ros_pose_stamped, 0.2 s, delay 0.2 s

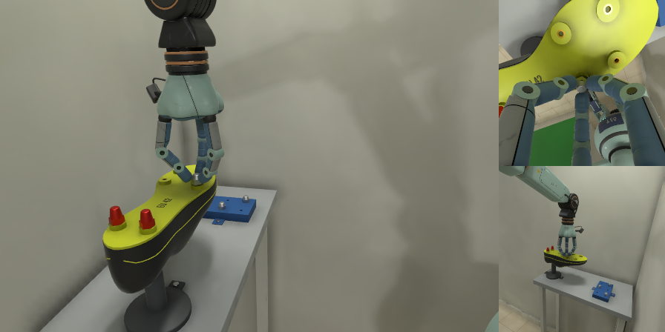R 470 -139 186, 0 0 -100, -92 -39 0, 14, tips 0 -15 146, 12 7 146, -13 8 146. Base. Camera 349 329 368, 8 -94 -34, -100 -7 -3
pose: {position: {x: 0.4702, y: -0.1394, z: 0.1856}, orientation: {x: 0.835, y: -0.551, z: 0.001, w: 0.001}}
gripper: {position: 0.0136}
thumb: {thumb_x: 0.0000, thumb_y: -0.0153, thumb_z: 0.1458}
index: {index_x: 0.0121, index_y: 0.0075, index_z: 0.1462}
middle: {middle_x: -0.0128, middle_y: 0.0075, middle_z: 0.1458}
base: {forward: 0.0000, left: 0.0000, turn_left: 0.000}

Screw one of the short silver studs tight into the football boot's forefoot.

pose: {position: {x: 0.4707, y: -0.1396, z: 0.1857}, orientation: {x: 0.995, y: -0.101, z: 0.001, w: 0.001}}
gripper: {position: 0.0168}
thumb: {thumb_x: 0.0000, thumb_y: -0.0157, thumb_z: 0.1458}
index: {index_x: 0.0136, index_y: 0.0085, index_z: 0.1463}
middle: {middle_x: -0.0135, middle_y: 0.0079, middle_z: 0.1459}
